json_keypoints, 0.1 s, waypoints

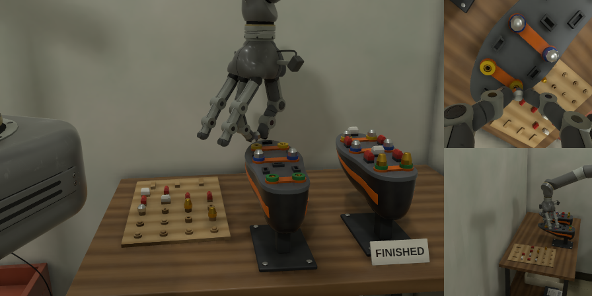R 652 -78 194, -5 3 -100, -90 43 6, 13, tips 0 -19 176, 30 110 168, 0 18 178, -30 111 168. Base. Camera -159 -379 427, 86 40 -30, 41 -91 -3
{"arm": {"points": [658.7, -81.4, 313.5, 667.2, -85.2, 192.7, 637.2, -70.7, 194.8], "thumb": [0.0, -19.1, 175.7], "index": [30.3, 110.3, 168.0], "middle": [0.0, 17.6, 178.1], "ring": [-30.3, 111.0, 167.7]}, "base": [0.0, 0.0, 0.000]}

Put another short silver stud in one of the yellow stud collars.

{"arm": {"points": [660.0, -80.4, 310.9, 661.6, -81.9, 190.5, 643.7, -73.0, 191.8], "thumb": [0.0, -15.8, 174.5], "index": [30.3, 110.2, 168.1], "middle": [0.0, 13.1, 176.6], "ring": [-30.3, 111.5, 167.1]}}
